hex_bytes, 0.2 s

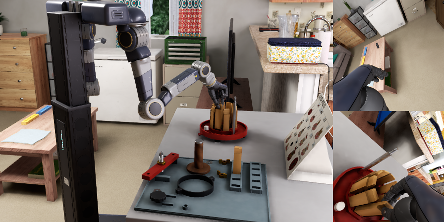R 250 545 1707, 25 96 -10, 53 -5 85, 3, tips 14 37 124, 24 55 126, 6 55 126, -10 43 56, -22 42 51. L -444 460 2133, 6 100 -7, 20 -8 -98, 96, tips 15 12 123, 21 -106 124, 4 -106 125, -13 -107 122, -28 -104 102. Base. Camera 715, 0 32 95, 100 1 0

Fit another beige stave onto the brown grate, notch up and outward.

80680482280A7F380CFFF800800800800800800800800800800800800800800800800800800800800800000800800800800800800800800800800800800800800800800800800
